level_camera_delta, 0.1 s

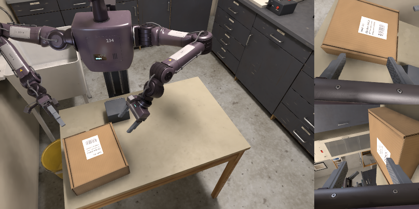R -456 782 610, 68 24 -69, -11 97 23, 75. L -141 753 574, -62 75 -25, -50 -13 85, 80. Base. Camera 1759, 0 74 67, 100 0 0

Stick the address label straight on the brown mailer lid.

done
